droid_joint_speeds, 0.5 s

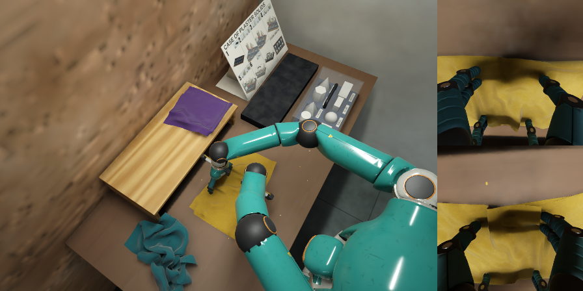R joints 84 33 -79 59 -95 74 -47, 582 -123 17, 4 1 -100, 1 -100 -1, 101, tips 0 -59 145, 12 58 146, -12 60 146. L joints 117 2 -123 67 -53 48 161, 442 -121 23, 5 0 -100, 0 100 0, 100, tips 0 59 146, 12 -58 147, -12 -58 147. Torso joints 478. Base. Camera 278 268 1121, 31 -41 -86, -83 -55 -4

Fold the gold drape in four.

[0.06, 0.16, 0.03, 0.25, 0.00, 0.05, 0.25, 0.21, 0.000, 0.000, 0.000, 0.000, 0.001, 0.002, 0.000, 0.001, 0.000, 0.11, 0.12, 0.07, 0.13, -0.01, 0.04, -0.14, 0.21, 0.000, 0.000, 0.000, 0.000, 0.000, 0.000, 0.000, 0.000, 0.000, 0.000, 0.000, 0.000, 0.000]
